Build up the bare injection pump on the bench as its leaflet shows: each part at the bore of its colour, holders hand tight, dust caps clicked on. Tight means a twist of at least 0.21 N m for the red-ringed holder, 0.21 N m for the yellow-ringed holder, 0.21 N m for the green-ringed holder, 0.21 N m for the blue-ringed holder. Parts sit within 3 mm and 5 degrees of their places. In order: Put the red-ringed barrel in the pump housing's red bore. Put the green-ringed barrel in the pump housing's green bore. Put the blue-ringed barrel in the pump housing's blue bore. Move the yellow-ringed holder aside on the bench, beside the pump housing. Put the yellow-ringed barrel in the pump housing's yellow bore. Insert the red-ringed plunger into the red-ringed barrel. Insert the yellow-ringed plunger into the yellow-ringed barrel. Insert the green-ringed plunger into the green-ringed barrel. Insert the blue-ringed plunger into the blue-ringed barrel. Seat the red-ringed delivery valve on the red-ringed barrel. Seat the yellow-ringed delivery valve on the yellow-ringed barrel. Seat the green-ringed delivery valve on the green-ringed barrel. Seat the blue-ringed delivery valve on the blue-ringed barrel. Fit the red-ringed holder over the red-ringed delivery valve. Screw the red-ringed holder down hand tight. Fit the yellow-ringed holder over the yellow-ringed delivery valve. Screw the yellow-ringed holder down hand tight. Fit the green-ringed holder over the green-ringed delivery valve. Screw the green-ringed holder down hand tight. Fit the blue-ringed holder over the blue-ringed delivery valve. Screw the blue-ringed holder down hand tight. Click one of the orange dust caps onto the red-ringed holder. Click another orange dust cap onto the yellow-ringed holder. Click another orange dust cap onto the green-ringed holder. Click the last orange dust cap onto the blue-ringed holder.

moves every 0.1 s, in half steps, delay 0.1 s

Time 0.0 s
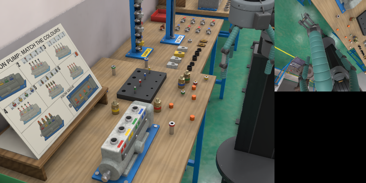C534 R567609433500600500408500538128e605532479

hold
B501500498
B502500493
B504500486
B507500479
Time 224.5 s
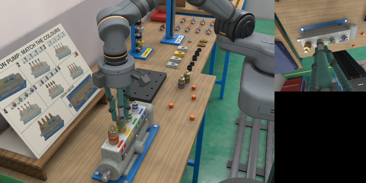C534 R482647429500600500502500600026e530555459

R500500500500608500500
R500500500500608500500
R500500500500608500500
R500500500500608500500
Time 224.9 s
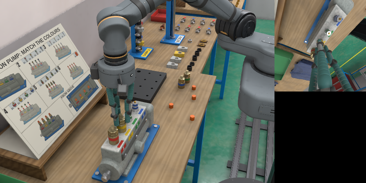C534 R482647430500600500567500574026e530556459

R500500500500608500500
R500500500500610500500
R500500500500610500500
R500500500500598500500
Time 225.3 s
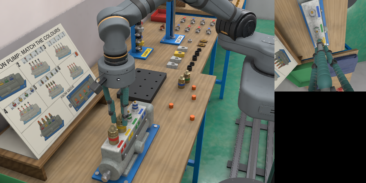C534 R482647430500600500600500503026e531556459

R500500500500576500500e503510503
R500500500500558500500
R500500500500546500500
R500500500500532500500
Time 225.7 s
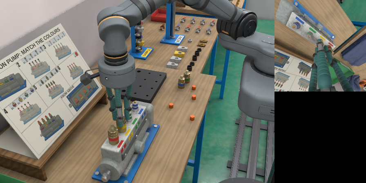C534 R482647430500600500585500447026e531558460

R500500500500516500500
hold
hold
R500500500500504500515
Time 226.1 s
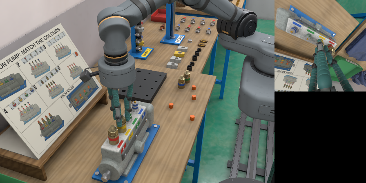C534 R482647430500600500577500437026e531558460

R500500500500504500511
hold
hold
hold
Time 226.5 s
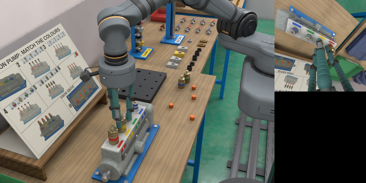C534 R482647430500600500576500435037e531558460

hold
R501472503
R507444511500498500504
R521440535500492500500
R536454561500486500500
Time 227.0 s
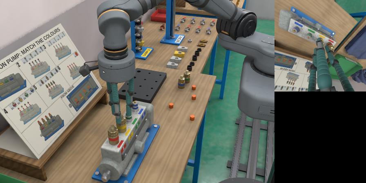C534 R483639431499600500577500436039e534553463

R547472584500482500500
R551490595501480498500
R554504598501480498500
R555512596501480498500
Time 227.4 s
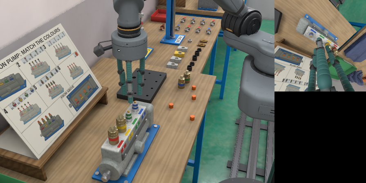C534 R492634447499600500584501445041e544546473

R555518596501480498500
R553522595501480498500
R553524595501480498500
R553526595501480498500
